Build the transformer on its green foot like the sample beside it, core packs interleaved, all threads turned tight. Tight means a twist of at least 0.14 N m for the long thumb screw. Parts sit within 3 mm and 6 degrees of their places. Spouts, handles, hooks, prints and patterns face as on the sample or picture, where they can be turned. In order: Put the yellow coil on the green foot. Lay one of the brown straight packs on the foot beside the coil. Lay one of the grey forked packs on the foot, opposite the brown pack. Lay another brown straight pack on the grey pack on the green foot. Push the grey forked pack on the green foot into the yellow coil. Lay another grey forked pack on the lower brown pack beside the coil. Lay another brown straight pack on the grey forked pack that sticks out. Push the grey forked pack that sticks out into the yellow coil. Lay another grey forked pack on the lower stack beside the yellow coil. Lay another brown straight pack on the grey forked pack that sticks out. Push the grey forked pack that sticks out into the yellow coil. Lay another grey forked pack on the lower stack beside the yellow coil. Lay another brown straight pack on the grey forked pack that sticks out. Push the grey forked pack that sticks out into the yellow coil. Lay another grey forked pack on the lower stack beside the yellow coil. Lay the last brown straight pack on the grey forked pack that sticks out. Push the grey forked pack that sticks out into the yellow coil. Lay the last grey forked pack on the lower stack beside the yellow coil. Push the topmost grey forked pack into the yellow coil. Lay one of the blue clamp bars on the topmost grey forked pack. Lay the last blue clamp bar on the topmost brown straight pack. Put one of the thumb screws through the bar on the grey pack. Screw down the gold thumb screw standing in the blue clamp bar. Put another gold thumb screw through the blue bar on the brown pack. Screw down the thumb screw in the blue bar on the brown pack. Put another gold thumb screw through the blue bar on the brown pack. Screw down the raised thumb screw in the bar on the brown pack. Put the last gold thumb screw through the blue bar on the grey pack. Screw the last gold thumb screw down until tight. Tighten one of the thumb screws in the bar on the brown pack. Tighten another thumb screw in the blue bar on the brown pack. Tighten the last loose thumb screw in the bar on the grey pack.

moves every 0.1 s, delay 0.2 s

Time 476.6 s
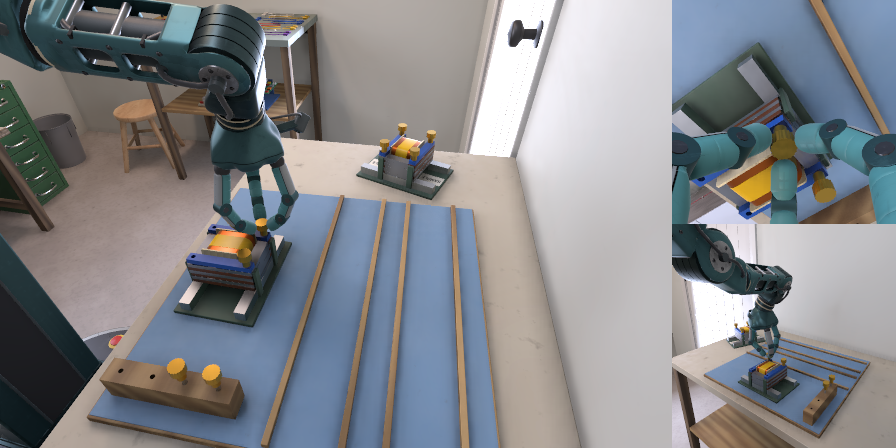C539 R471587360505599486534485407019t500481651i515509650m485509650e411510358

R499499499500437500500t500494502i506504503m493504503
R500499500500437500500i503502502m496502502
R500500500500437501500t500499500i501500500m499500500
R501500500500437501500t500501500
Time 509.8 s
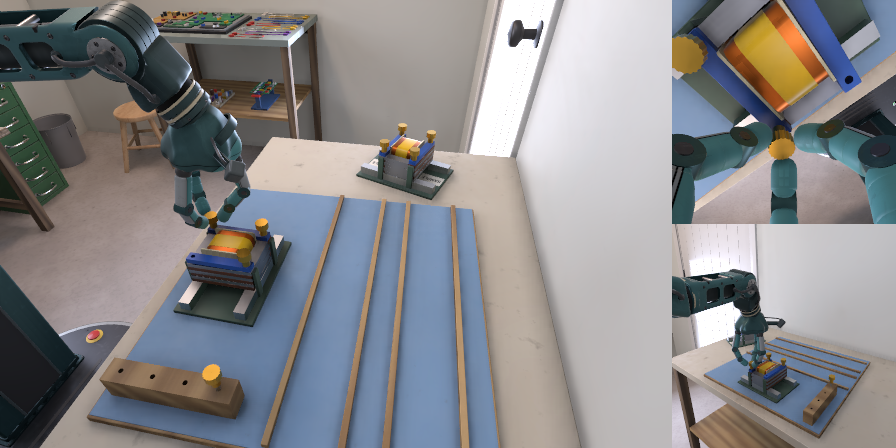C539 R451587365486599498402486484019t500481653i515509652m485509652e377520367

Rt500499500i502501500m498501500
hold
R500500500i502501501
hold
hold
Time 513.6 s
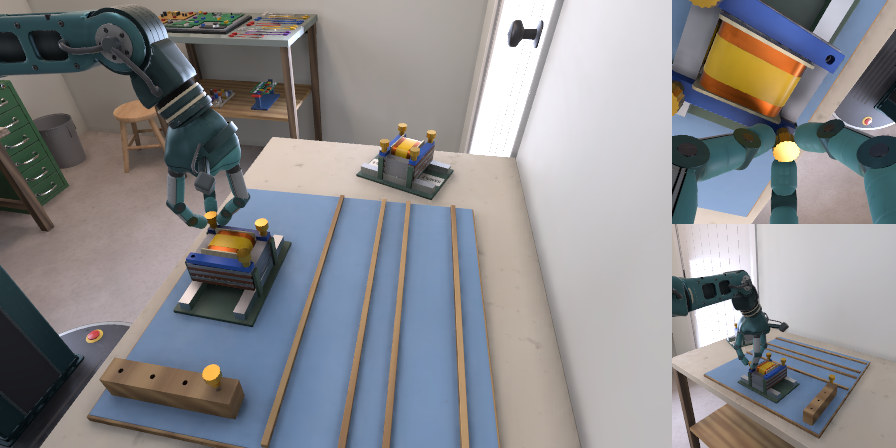C539 R452587365486599503403486522016t500484652i515508652m486508653e377520368

R499500499500519501500i489494494
R498500498500540501500
R498500498500555500500i490494495
R498500499500561500500
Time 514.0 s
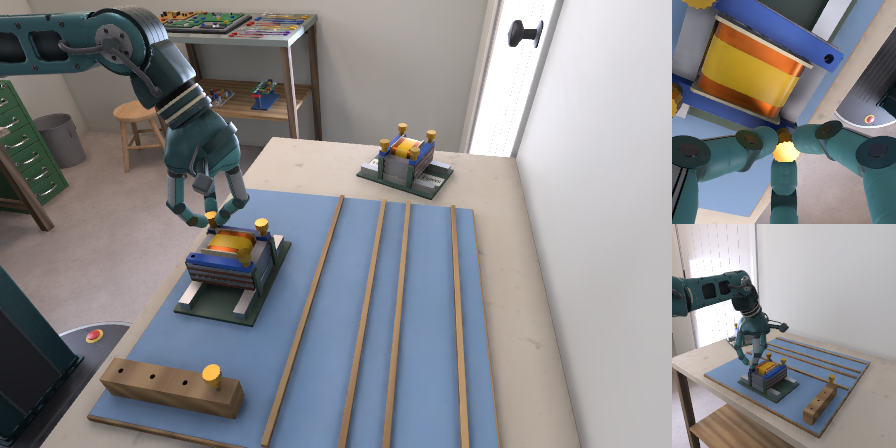C539 R452588365487599503404486524013t500486651i513508651m487507652e377520368

R498500499499563500500t500508496i489494494m513493493
R498500500499563501500i488493493m514492492
R498500500500563501500t500509496i487493493
R499500500500563500500
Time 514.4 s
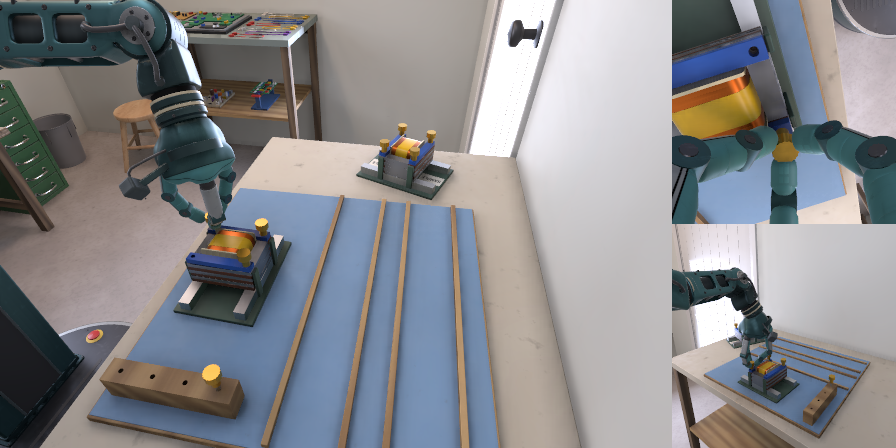C539 R451588365494599513459486590013t500486651i513508651m487508652e382517371

R499500501500563500500t500508496
R499499501500562500500
R500499501500562500500
R500500501500562501500
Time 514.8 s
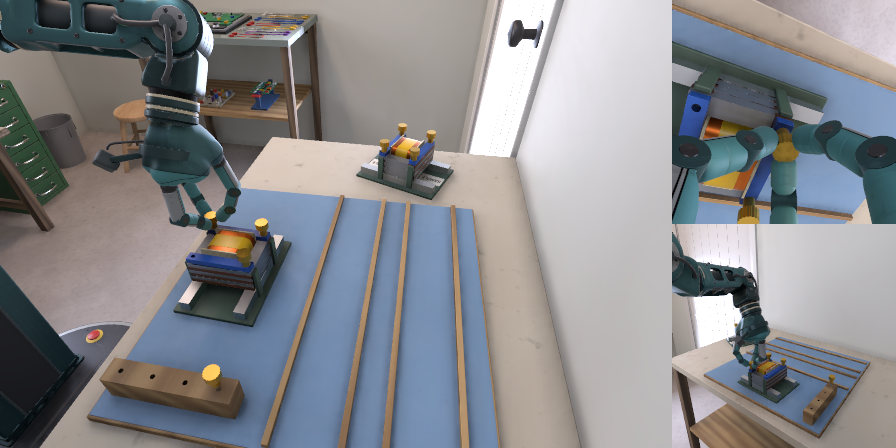C539 R451588365507599513544486589012t500486651i513508651m487507652e392509371

R500499501500563500500
R501499501500563500500
R501500501500563500500
R502499500500563500500
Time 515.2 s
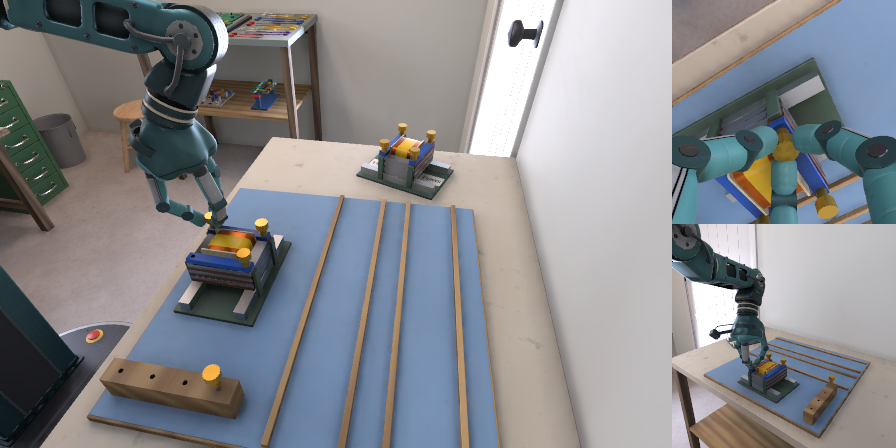C539 R451588365513599504594486532012t500486651i513508651m487507652e400501368

R502499500500562499500
R502500500500562499500
R502500499500563499500
R502499499500563499500
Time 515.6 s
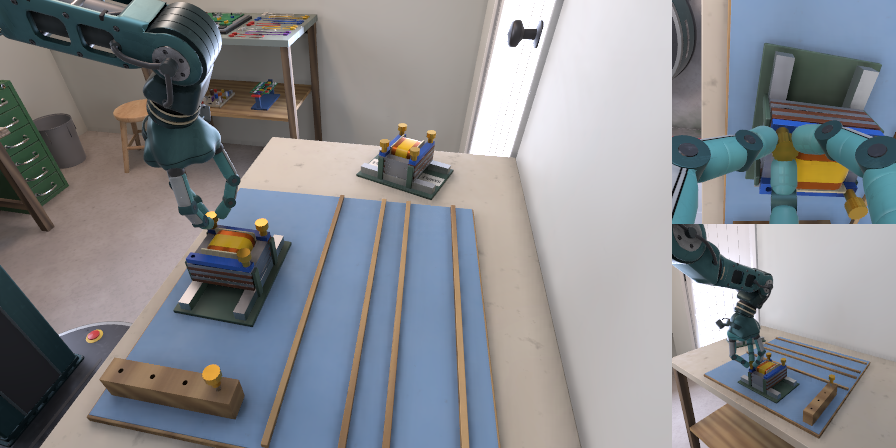C539 R451588365511599492584486447012t500486651i513508651m487507652e398504364

R502499499500563499500
R502500498500563499500
R501499498499563499500
R501499498499563499500
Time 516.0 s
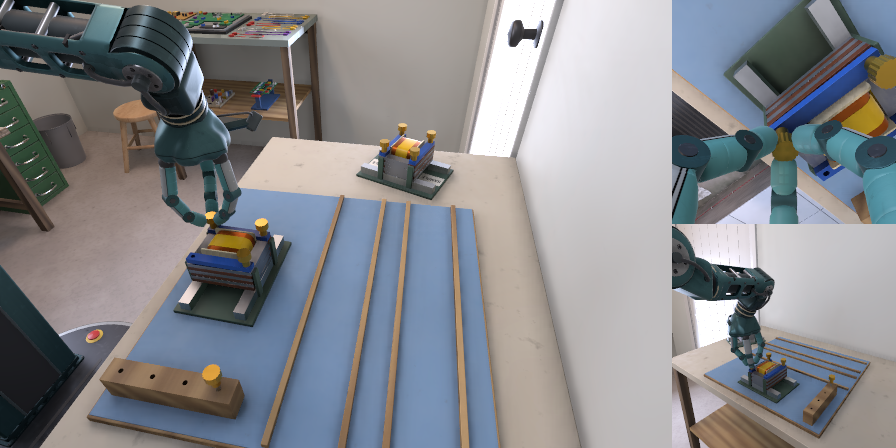C539 R451588365501599486512486402012t500486651i513508651m487507652e388512363

R501500497499562499500
R500499497499560499500
R500499498499550499500t500504498i494497497m507496496
R500499498499533499500t500501500i500500501m501500500
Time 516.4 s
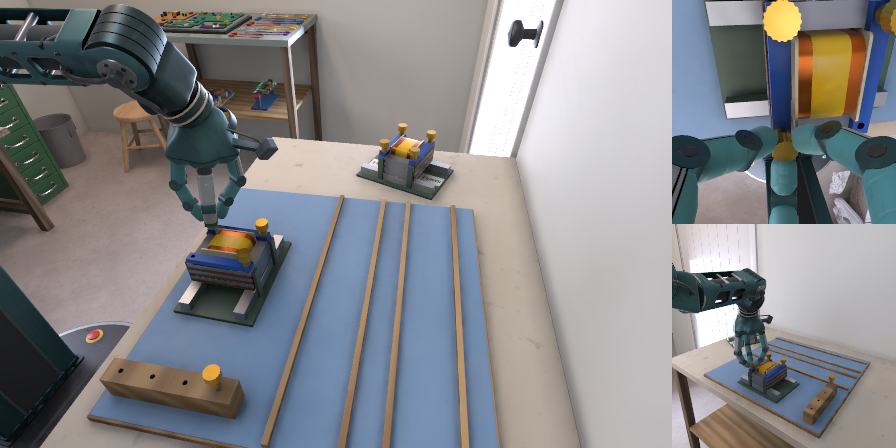C539 R451588365489599490431485429012t500486651i513508651m487507652e380518365

R500499499499517500500t500499500i501501500m499500500
Rt500498500i501501500m499501500
Rt500498499i502501499m499501499
R499500499500500500500t500497499i502501499m498501499
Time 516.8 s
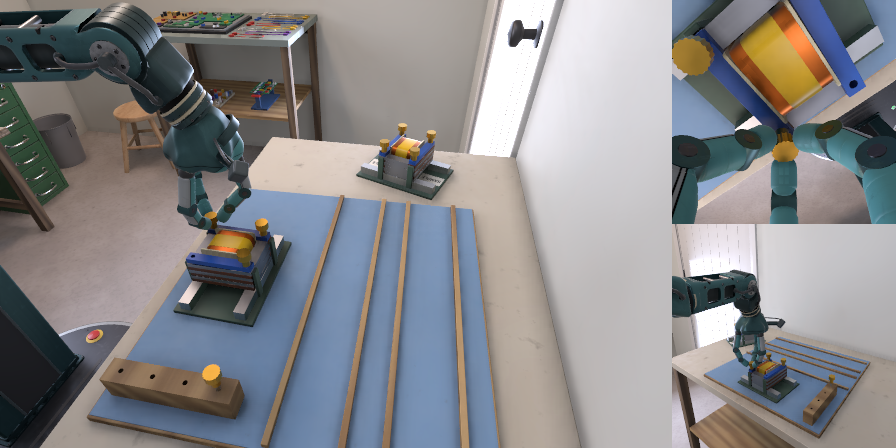C539 R452587365486599498402486484015t500485652i514508652m486508653e377520367

Rt500498500i502501500
hold
Rm498501500
Rt500498501i501501501
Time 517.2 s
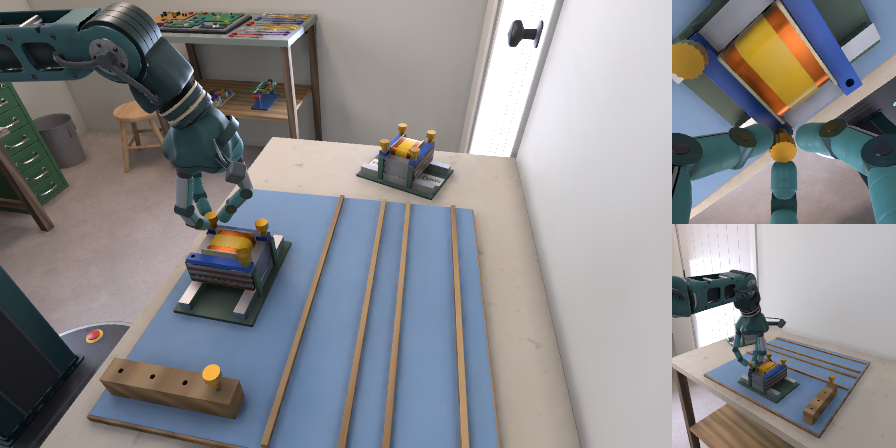C539 R452587365486599498402486485020t500482651i516509651m484509652e377520367

R500501501
Rt500498501i502501501
hold
Rt500499500
Rt500499500
R499500500500499500500t500497500i502501500m498501501
R500500500500494499500t500497500i503502499m497502500
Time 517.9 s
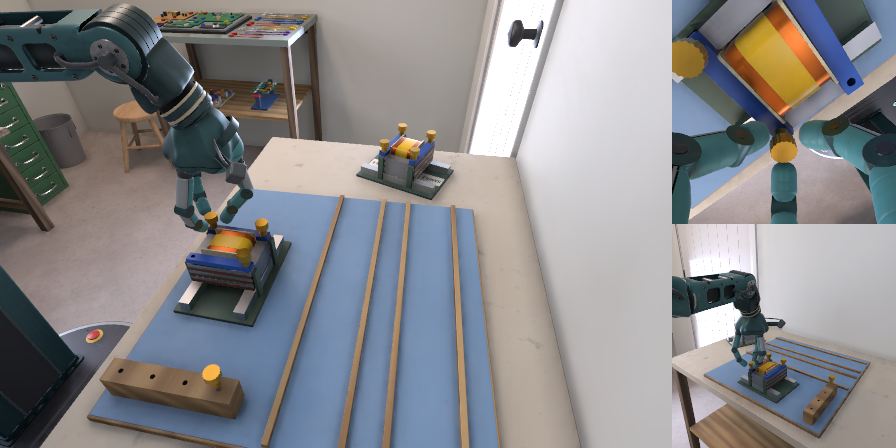C539 R451588365486599498402486485025t500479652i518511653m482510652e377520367

R500499500500486499500t500497500i503501500
R499499500500468500500m498501500
R499498500500451501500
R500499501500441500500
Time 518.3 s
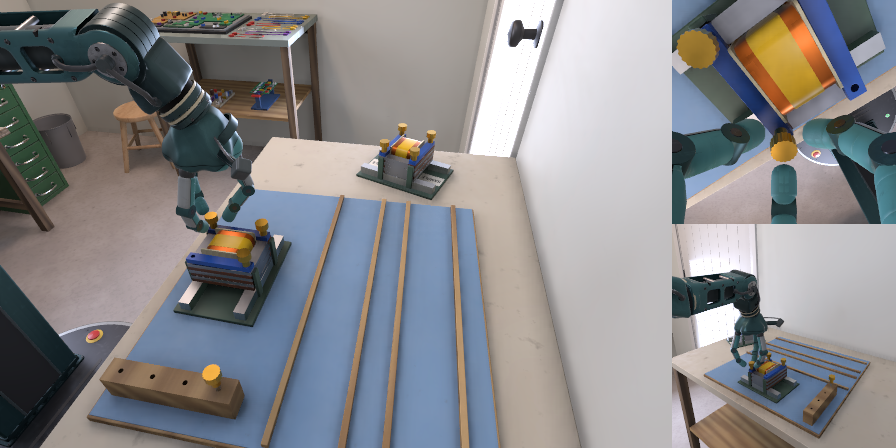C539 R451587365487599496405486471031t500476652i521512652m479512652e377520367

R501499501500438500500t500502500i498499500m501499500
R499500500500438500500t500503499i496498498m503498499
R500499500501437500500t500510496i487493494m512493494
R500500500501437500500t500501500i499500500m501500500
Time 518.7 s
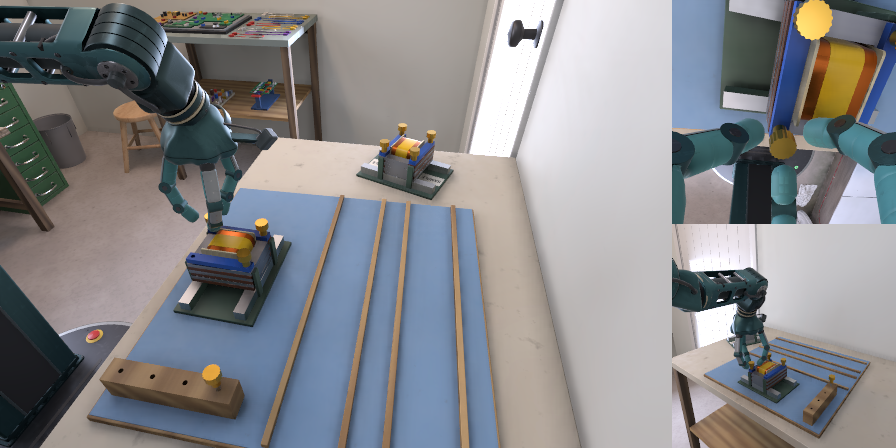C539 R451587365494599487457485411030t500476652i520512653m479512652e381517364

R500499499500437500500t500505498i493496497m507496497
R499500499500437500500t500506498i491495496m508495497
R499500500500438501500t500508497
R499500500500438501500t500506498i493496497m505497498
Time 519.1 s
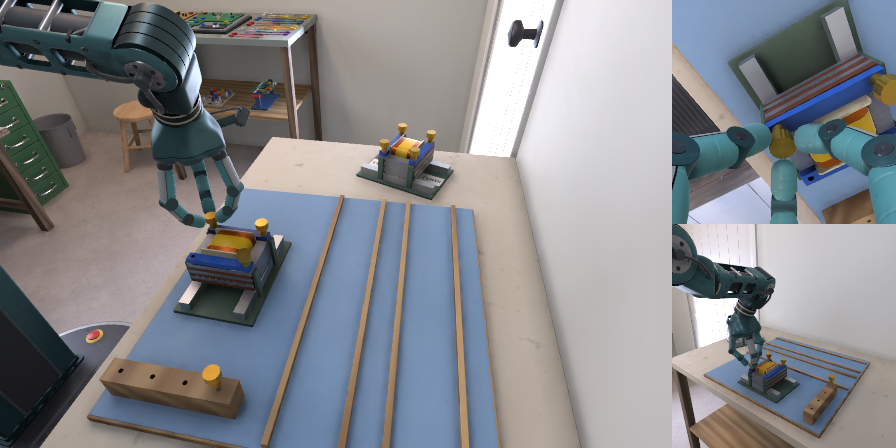C539 R451587365507599487543486411017t500482650i514508650m486508650e391510363

R499500500500438500500t500503500i497498499m501499500
R499500500500437500500t500501500i499499500m499501501
R499500499499437500500t500499500i500500501m497501501
R499500499499437500500t500499500i501500501m497502501
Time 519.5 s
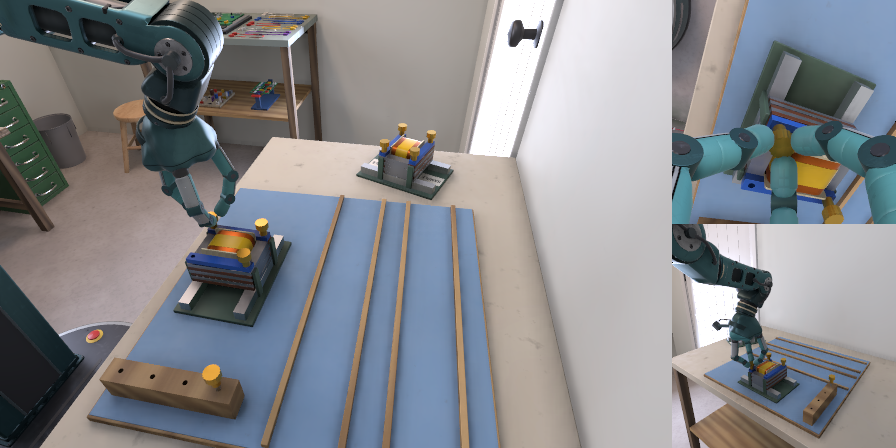C539 R451587365514599497596485477013t500483651i513507650m488507649e399502365

R499501499499438500500t500498500i501501500
R501500499500438500500t500498501i501501500m497502501
R501500499500437500500t500497501i504503501m496502502
R501499500499437500500t500497502
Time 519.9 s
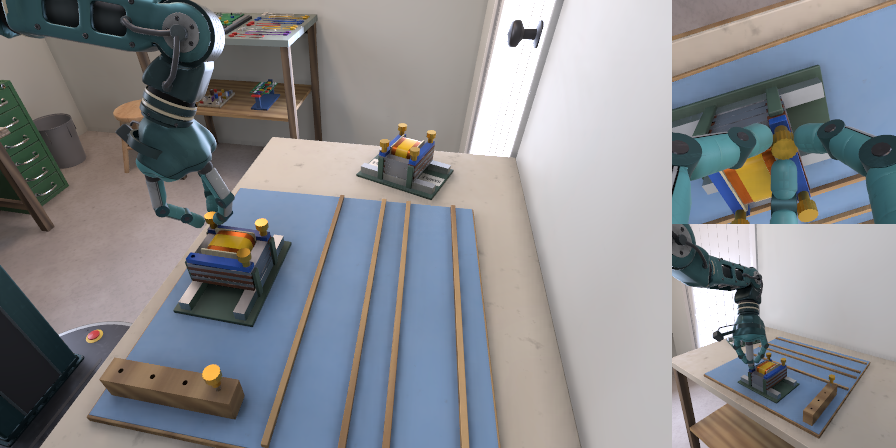C539 R451587365512599509578485561018t500482651i515509651m485509650e397505369

R500500500499437500500t500498501
R501500501499437500500
R501500500500438500500
R500500500500438500500
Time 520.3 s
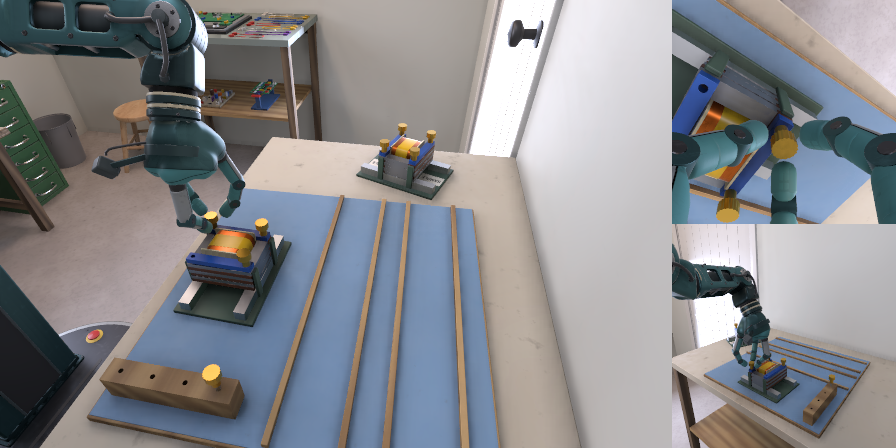C539 R451587365502599514513486598025t500479653i518511652m482510652e388512371

R500501500500438500500t500502500i499499500m501499500
R500501501500439499500t500505500i496498500m504498500
R501501501500441499500
R500501499500459499500t500504500i496498500m504498500
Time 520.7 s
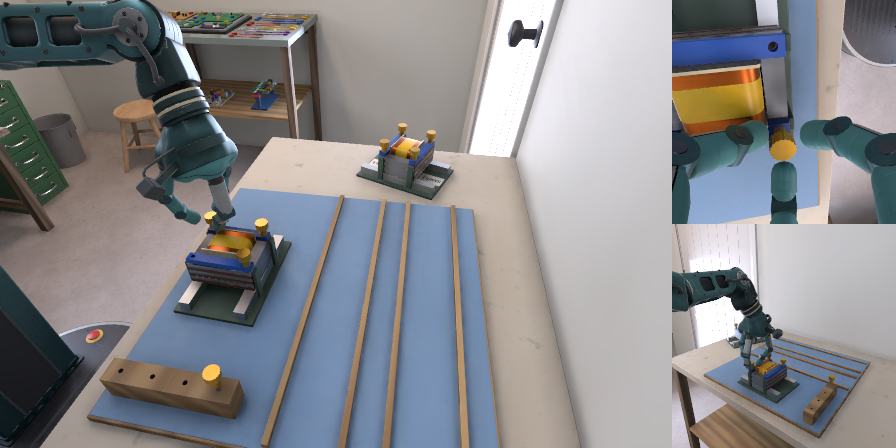C539 R451587365489599509424485564025t500480652i518511652m482510652e380518370

R501500499500482499500t500502499i498499499m502499499
Rt500508496i491495495m510494495
Rt500511495i487492493m514492492
R499500499500502500500t500508496i489494494m511493494
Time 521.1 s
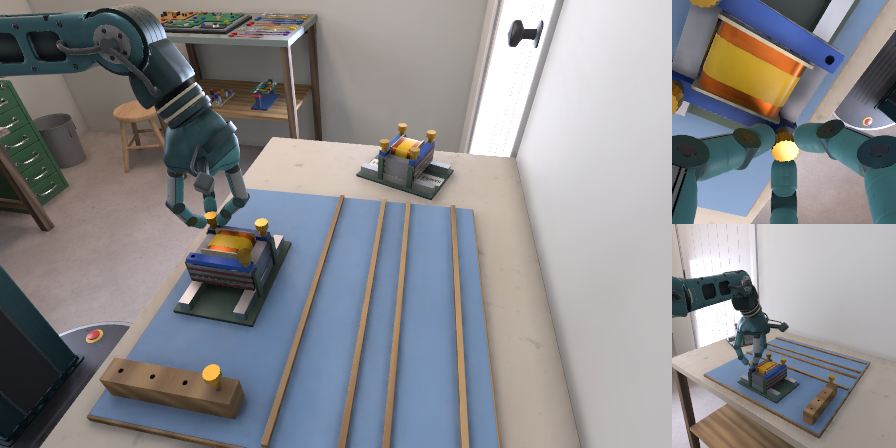C539 R452587365487599503403487522016t500484652i515508652m486508652e377520368

R499500499500518501500t500510495i487492493m514492492
R498500499500540501500t500509496m513492493
R498501499500555501500t500510495m514492492
R498500499500560500500m515492491
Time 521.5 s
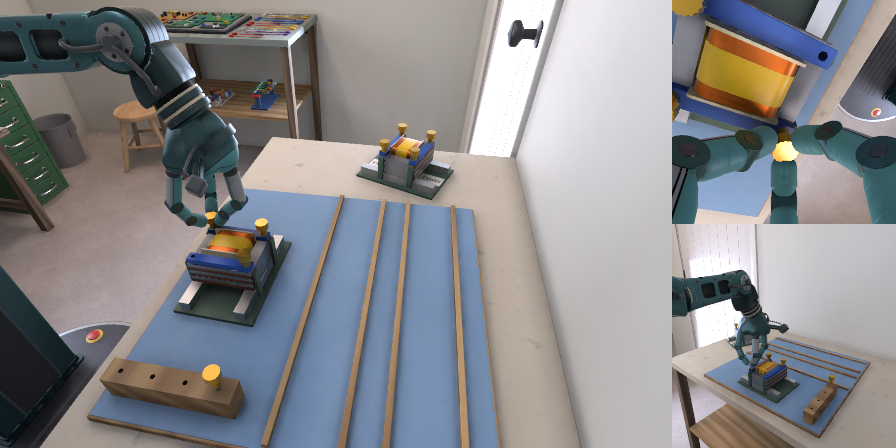C539 R452588365487599506409486538012t500486651i513507651m487508652e377520368

R498500499499562500500t500512494i485492491m516491490
R498500500499563501500t500513493i484491490m518490489
R498500500500563501500
R499500500500563500500t500512494
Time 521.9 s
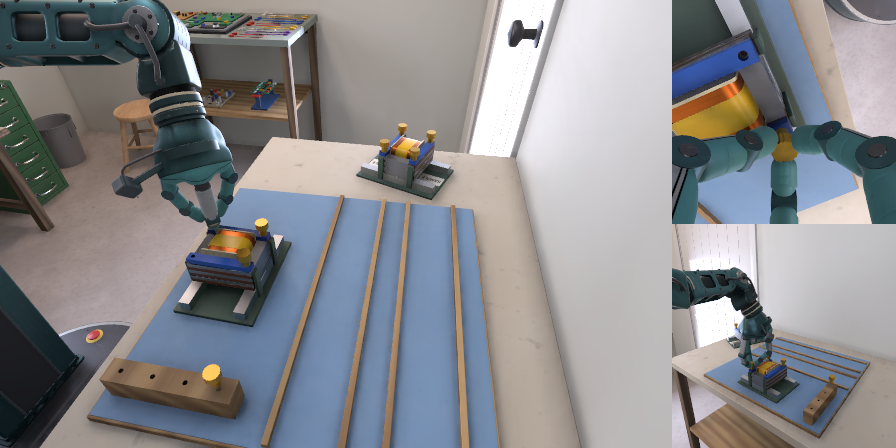C539 R451588365496599513468486594012t500486651i513507651m487508651e382517371

R499500501500563500500
R499500501500562500500
R499500501500562501500
R500500501500563501500
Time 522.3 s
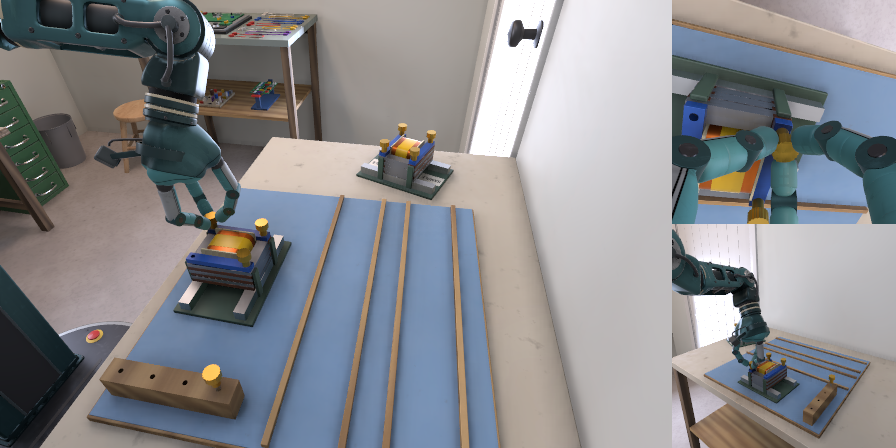C539 R451588365508599512553486583012t500486651i513507651m487507651e392509371

R500500501500563500500
R500499501500562500500
R501500501500562500500
R501500500500563500500
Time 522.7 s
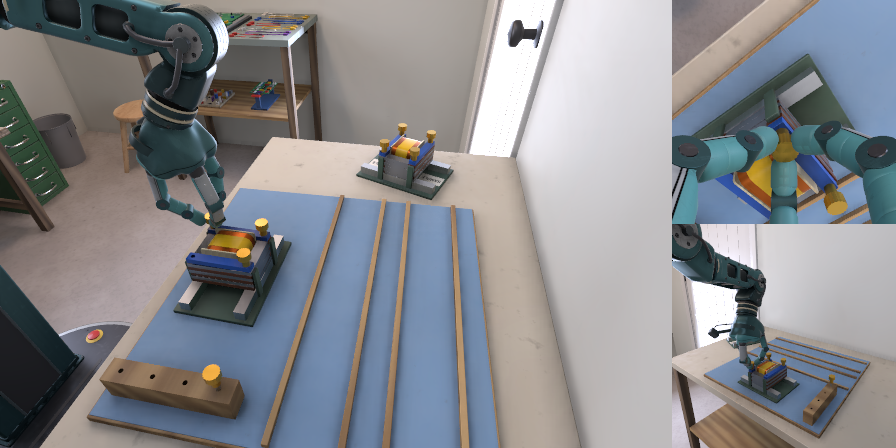C539 R451588365514599501598486511012t500486651i513507651m487507651e400501368

R501500500500563499500
R501500500500562499500
R501500499501562499500
R501500499501563499500
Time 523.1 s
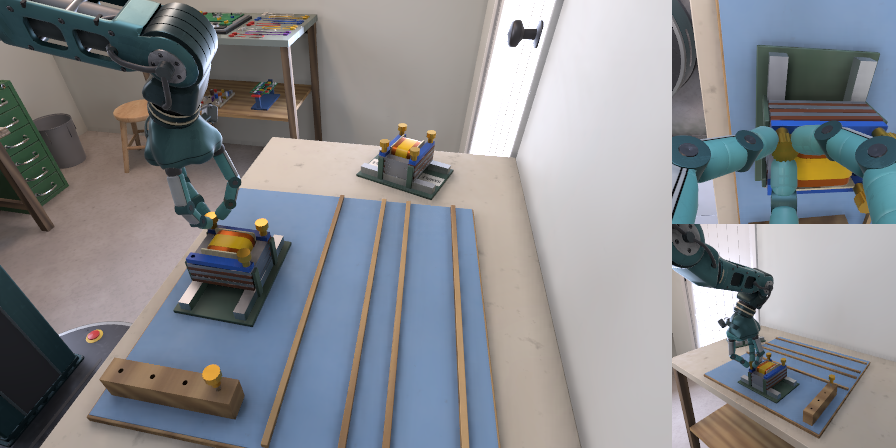C539 R451588365510599489570486430012t500486651i513507651m487507651e397504364

R501500499500563500500
R501500498499563500500
R501500498499563499500
R500500498499563499500
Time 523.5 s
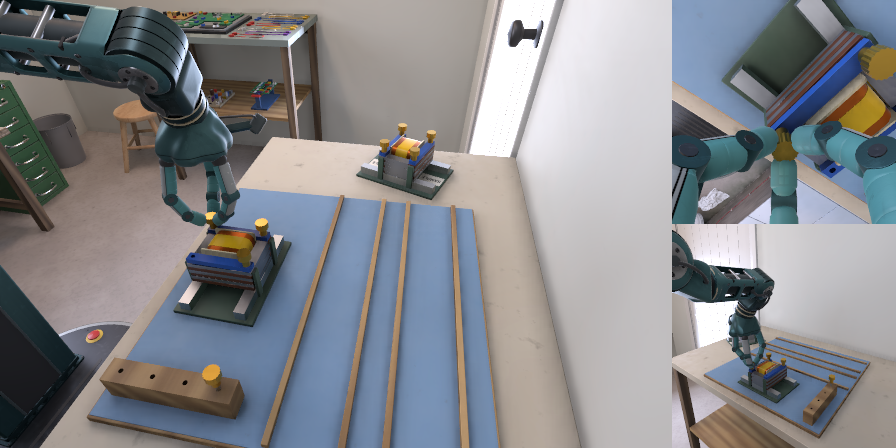C539 R451588365497599486491486401012t500486651i513507651m487507651e388512363

R500499498499562499500
R500500498499561499500
R500500498499551499500t500506497i492495496m509495495
R499499498499533499500t500499500i499500500m501500500
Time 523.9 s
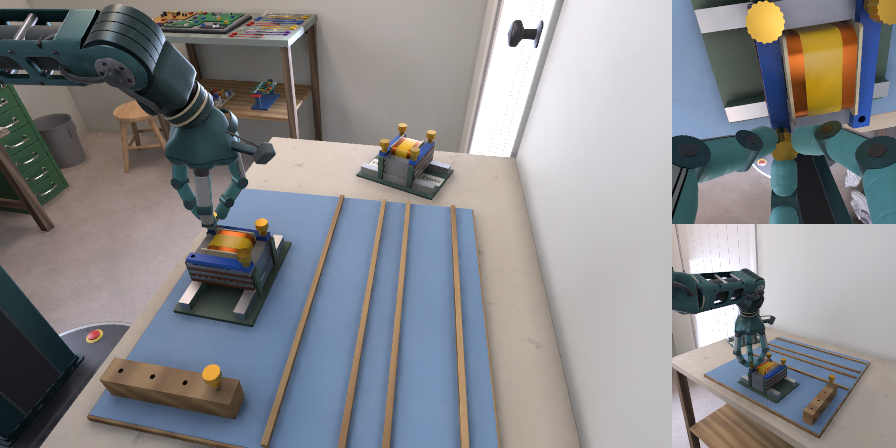C539 R452588365487599493418485445012t500486651i513507651m487507651e380518365

R499499499499517499500i501500500m499500500
Rt500499500i501501500m499501500
Rt500499499i502501499m498501499
R500500499t500498499
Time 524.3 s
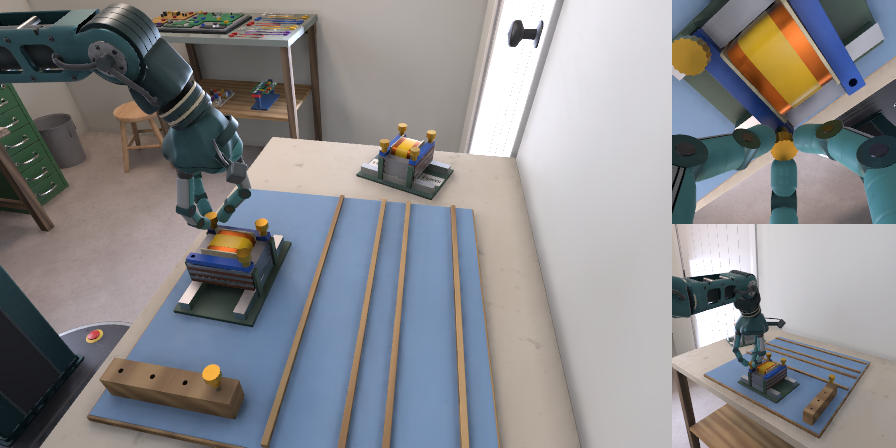C539 R451588365486599499402486484016t500484652i514508652m486508652e377520367

R500500499499500500500
Rt500499500
Rt500498501i501501501m498501501
R500499500t500495501i504502501m495503501
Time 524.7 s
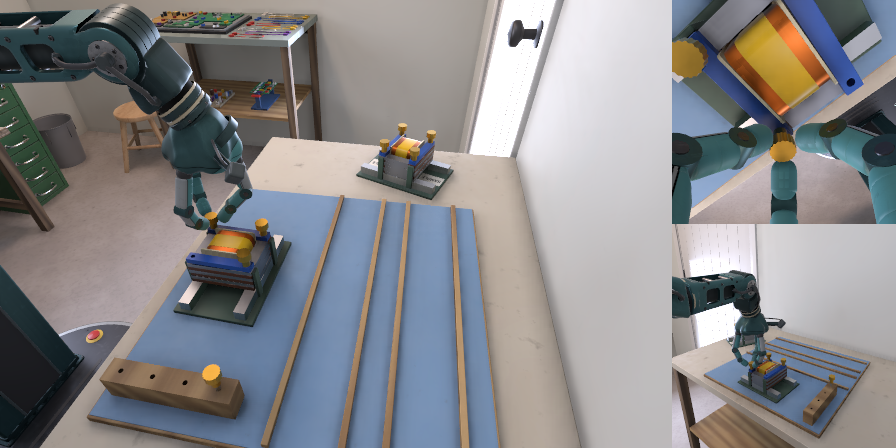C539 R451588365486599498402486485019t500482651i516509651m484509651e377520367

R500497500t500495501i505503501
R500493500500499500500t500496501i504502501
R500487499500497500500
R501484495500488501500
R502486489500474501500
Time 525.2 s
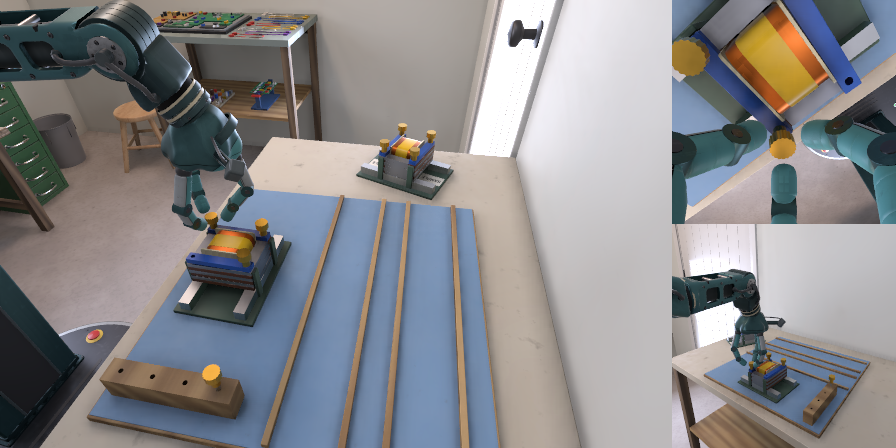C539 R451586365486599498402486484029t500477652i520511652m480512652e376520367

R504488485500462500500
R504490482500456500500
R506491481500453500500
R506492481500452499500
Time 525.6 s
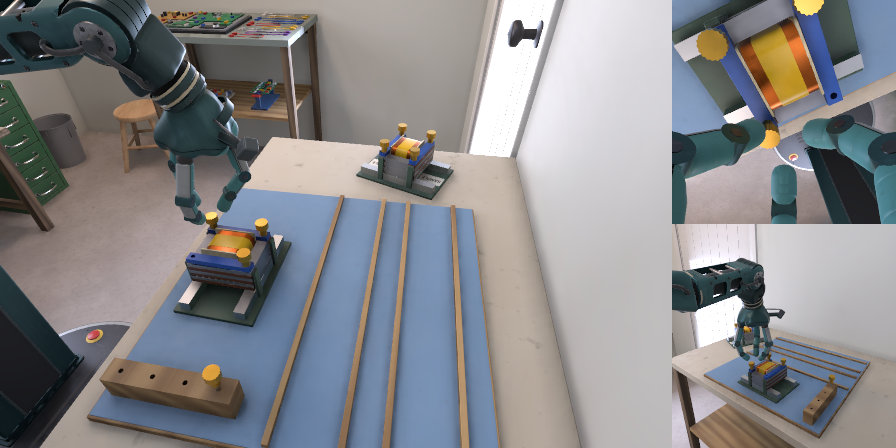C539 R452581362487599494409486461030t500477652i520512652m479512652e378519364

R506492481500453499500
R506492481499453498500
R507492480498453497500
R508493480498453497500
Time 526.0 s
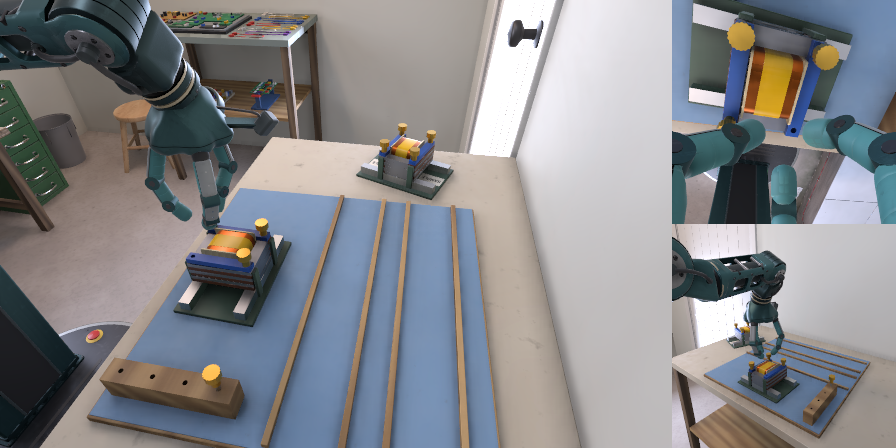C539 R454577353495599487460486410030t500477652i520512652m479512652e385514358

R509493480497454497500
R509493480496454497500
R508494480495453497500
R507493480495453498500
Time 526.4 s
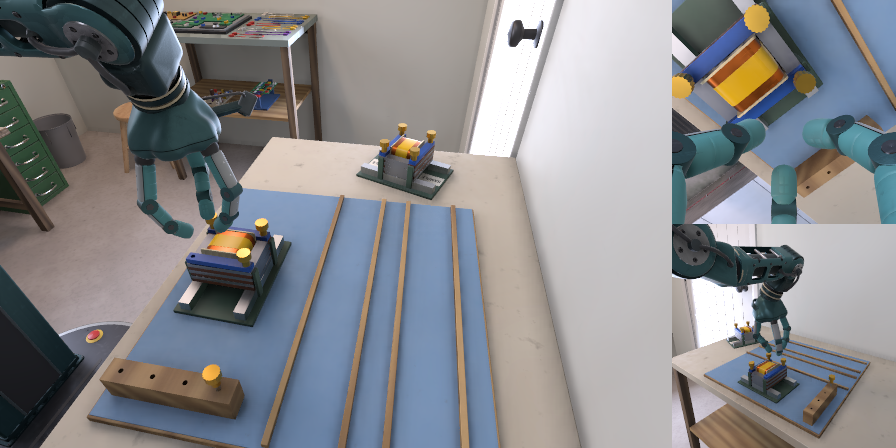C539 R458574345509598485524483404030t500477652i520512652m479512652e393506353

R505493481494453499500
R503493481494453500500
R501494482494454501500
R500493482494454501500
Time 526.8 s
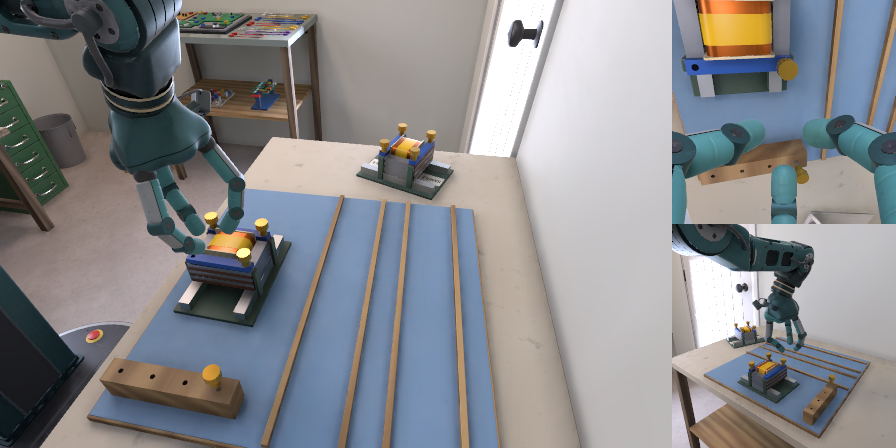C539 R461572337521597488572477434030t500477652i520512652m479512652e400499350

R500494483494453502500
R501494482494453503500
R503494482495453503500
R503494482495454503500
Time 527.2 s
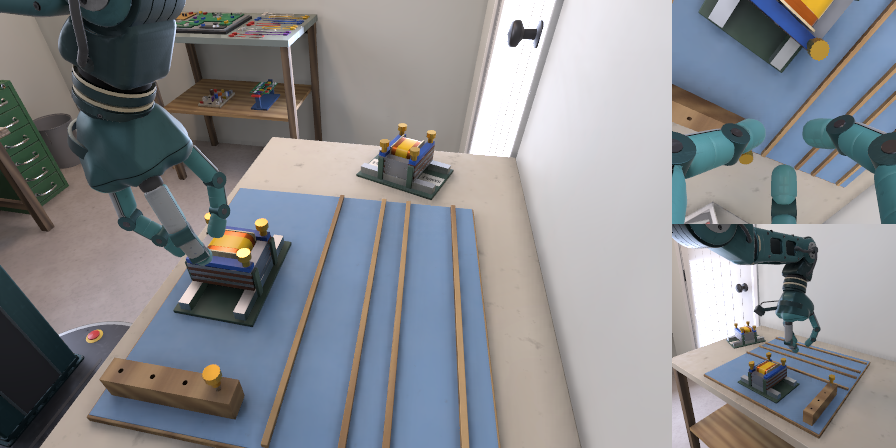C539 R461569329525597497597475503030t500477652i520512652m479512652e401496350

R504494482496453504500
R504495481496453505500
R504494481497453505500
R504495481498454504500
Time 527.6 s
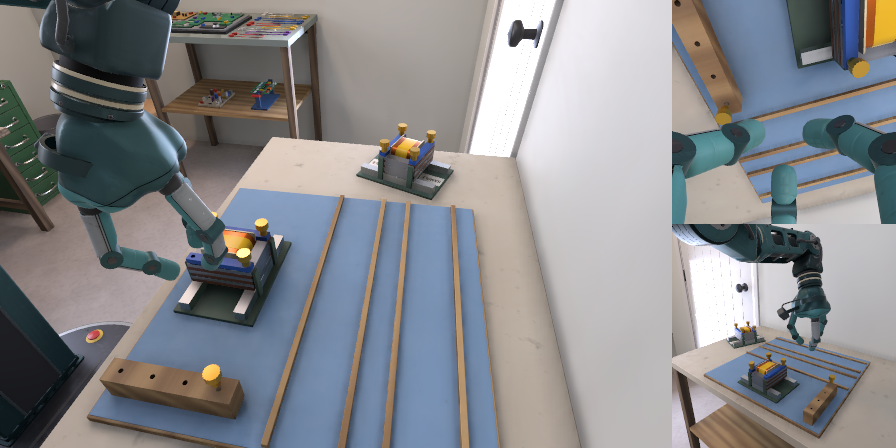C539 R462566322520598506575481564030t500477652i520512652m479512652e402495348

R505494481499454504500
R505495482499453504500
R505495482500453503500
R504496482500454502500
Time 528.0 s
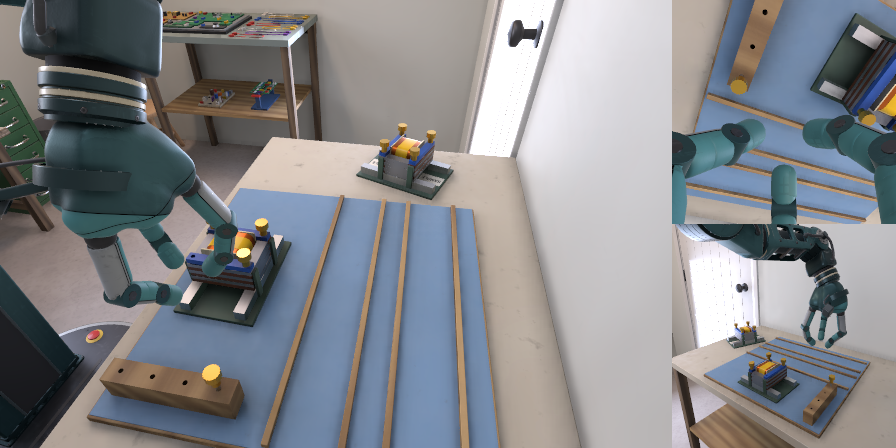C539 R463564314507599512520486597030t500477652i520512652m479512652e402493345

R504496483500460502500
R503498488500470501500
R502499492500482500500
R501500497
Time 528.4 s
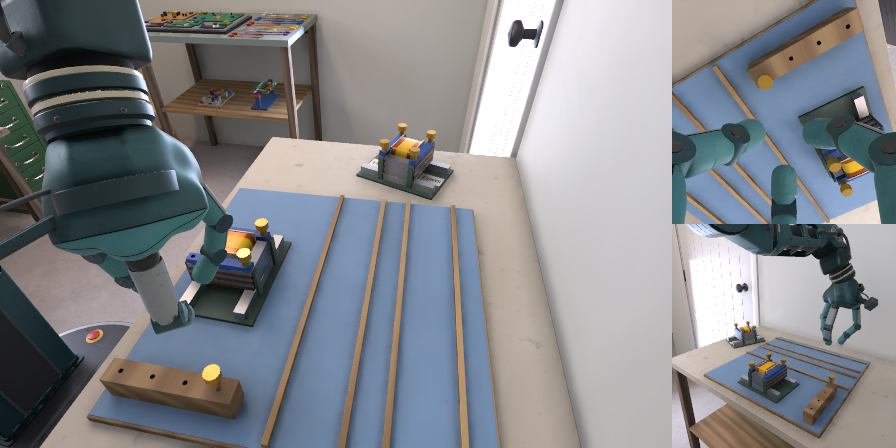C539 R465562307494599513459486590030t500477652i520512652m479512652e401492341

R500500500500498500500
R500500501
hold
hold
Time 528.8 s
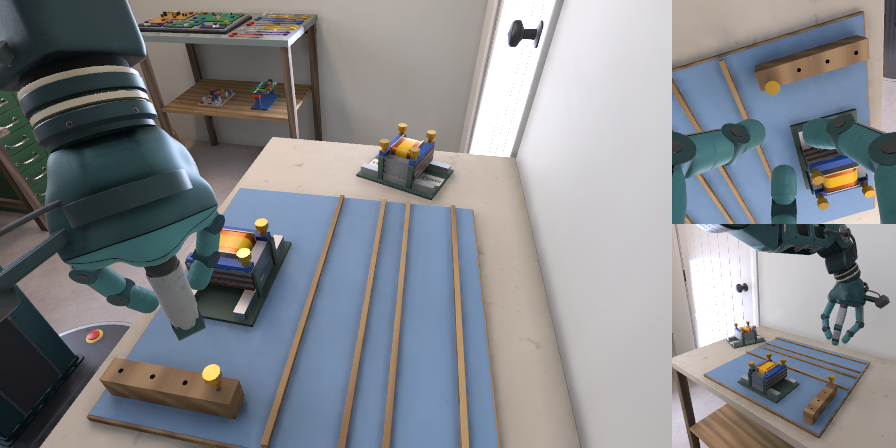C539 R466562304492599512445486582030t500477652i520512652m479512652e401491339

R500502500
R500508500e499510500
R500515500e499519501
R500523500e499525500
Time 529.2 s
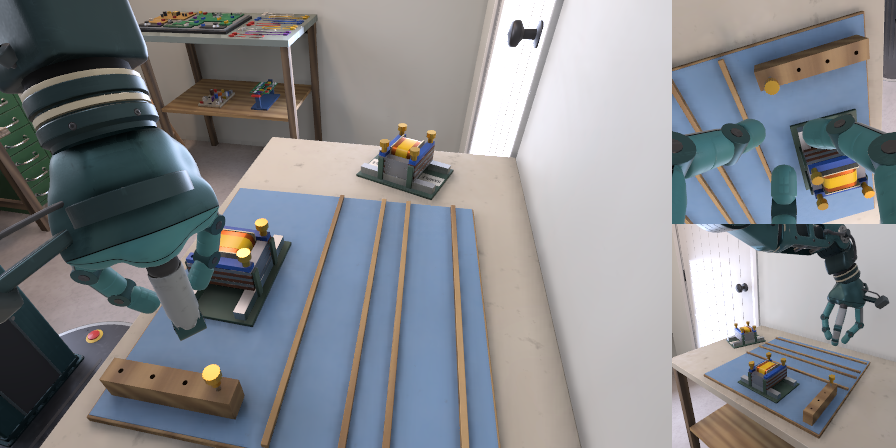C539 R466563305492599512445486582030t500477652i520512652m479512652e401491339

R501527500e501522500
R500530500e501522500
R500527500e500523500
R500524499e500523500
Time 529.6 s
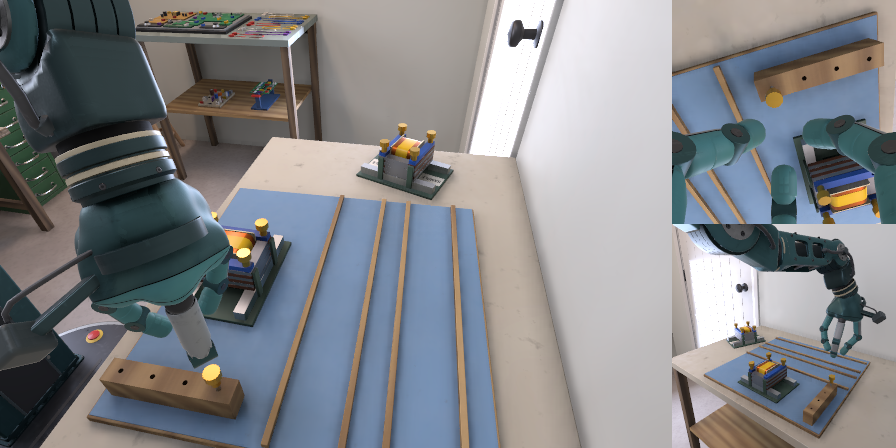C539 R466573305492599512445486582030t500477652i520512652m479512652e401499339

R500522500e499524500
R500522500e499524500
R500518500e498526501
R500512500e498520501
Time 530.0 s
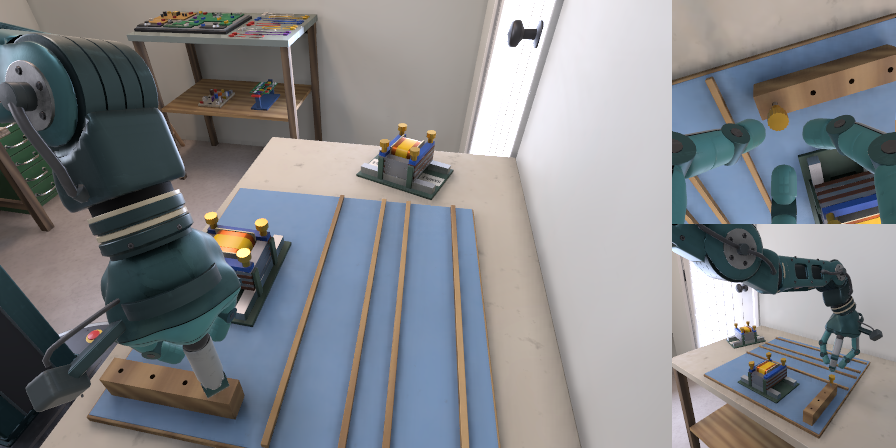C539 R465582304492599512445486582030t500477652i520512652m479512652e402508339

R500504500
hold
hold
hold
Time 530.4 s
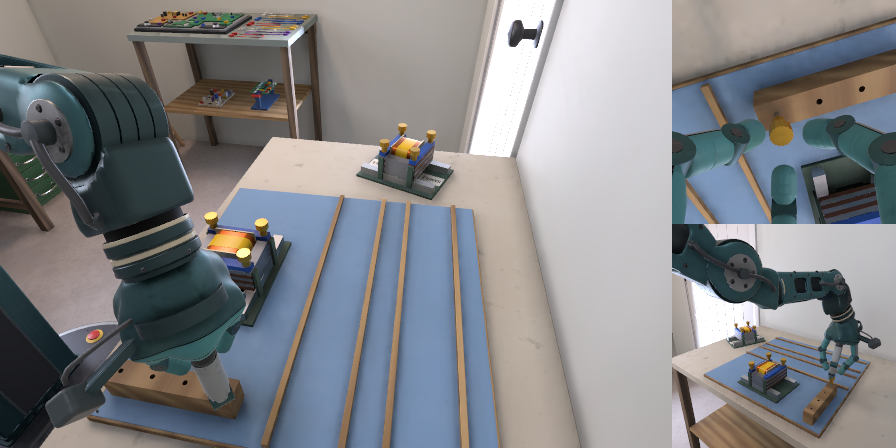C539 R466587304492599512445486582030t500477652i520512652m479512652e401516339

hold
R500505500
R500509500500500499500
R500510500
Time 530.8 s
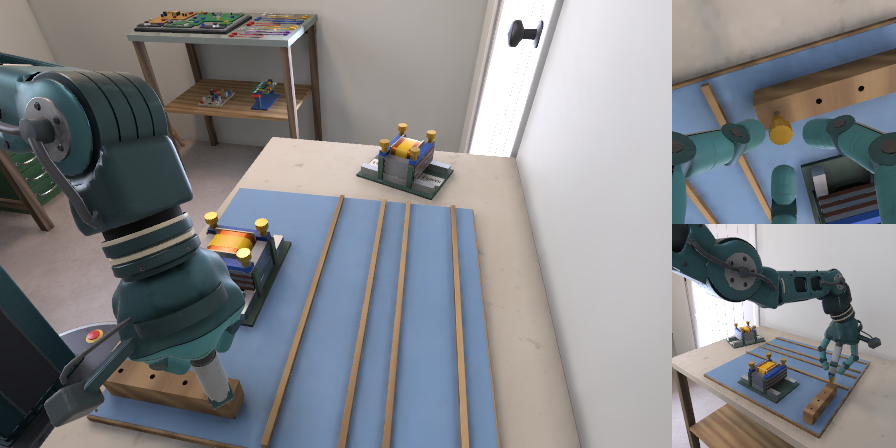C539 R466587305492599512445486582030t500477652i520512652m479512652e401516339

R500509500t500503500i498499500m502499500
R500506500t500505500i493496500m507496500
R500505500t500505500i492495500m508495500
Rt500505500i496498500m504498500
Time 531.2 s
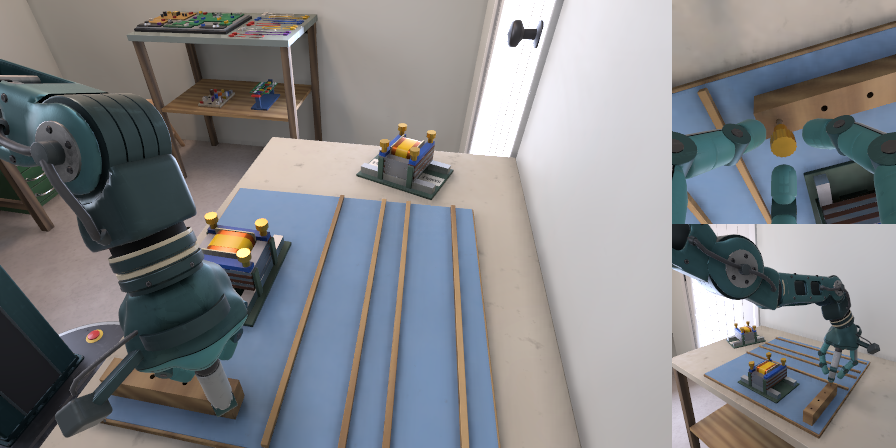C539 R466590305493599512445486582030t500477652i520512652m480512652e402515339

R500501500t500505500i496498500m504498500
Rt500502499i497498499m503498499
Rt500510495i486492492m514492492
R500501500t500517490i476486484m524486484
Rt500518490i476486483m524486483
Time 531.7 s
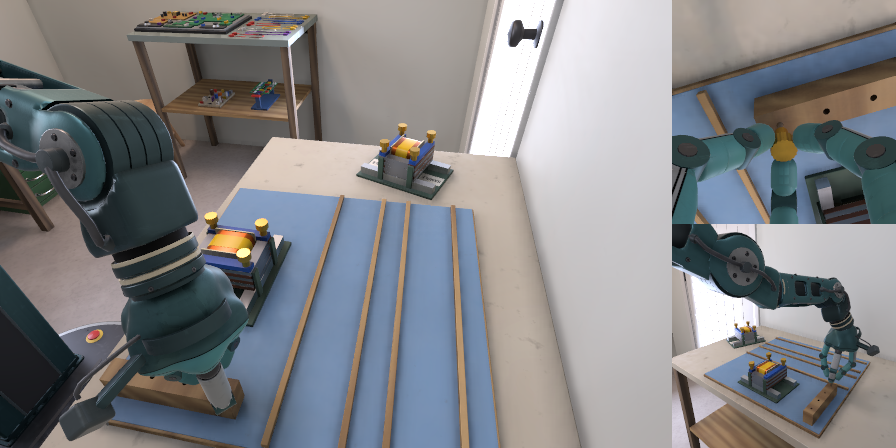C539 R466592304493599512445486582015t500484653i514508653m486508653e402514339

hold
Rt500518490
hold
hold
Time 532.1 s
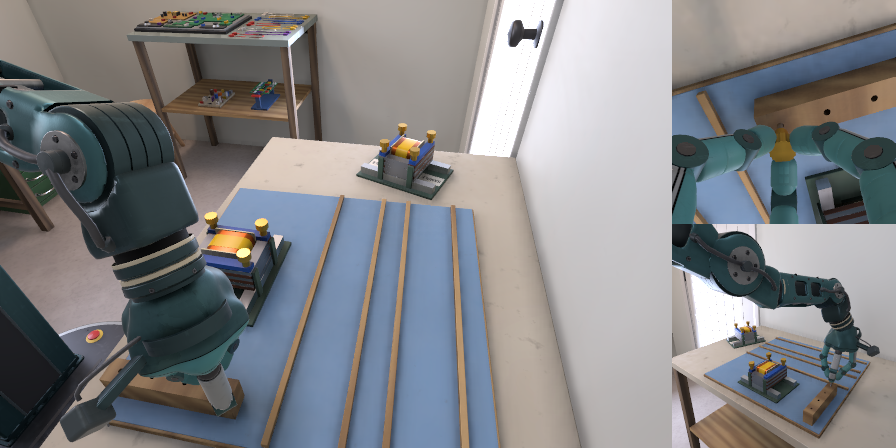C539 R466592304493599512445486582011t500485651i512507651m488507651e402514338

R500494500
R500488500
R500483501i477486483m524486483
R499481501
R499481501
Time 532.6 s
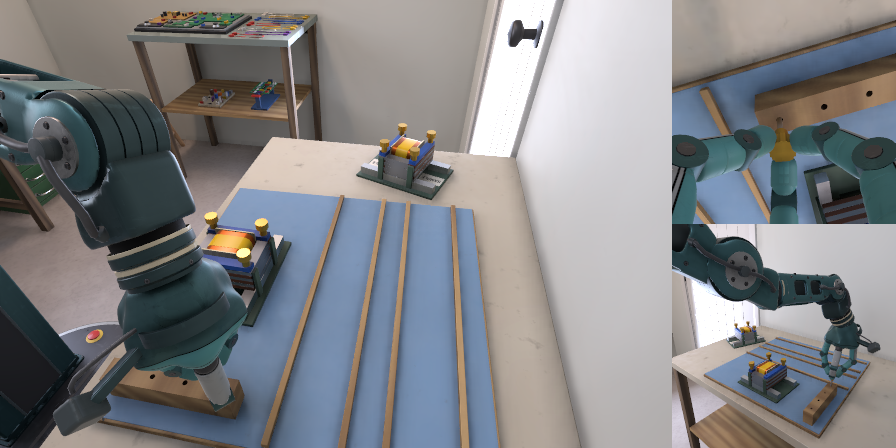C539 R466589304493599512445486582011t500485651i512507651m488507651e401516339

R500482500
R500489500
hold
hold
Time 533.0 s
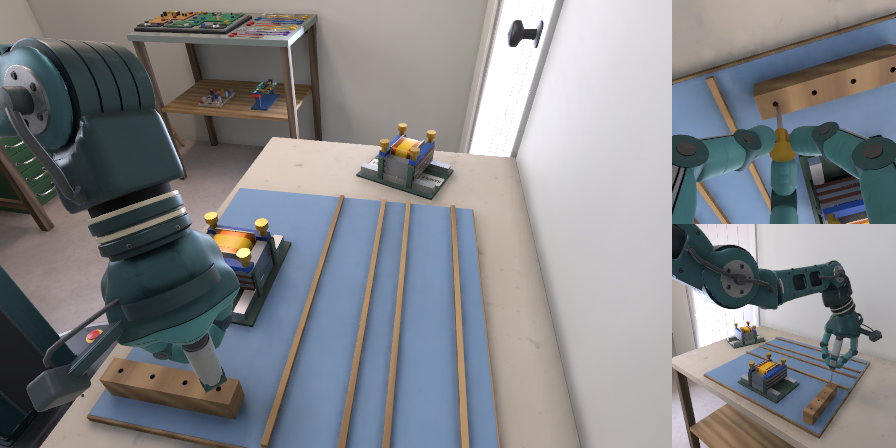C539 R465582305493599511445486582011t500485651i512507651m488507651e400518340

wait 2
R500496500e501495500
R500489500e500488500
R500480500i477486483m524485482e500481500
R499474500e500478500
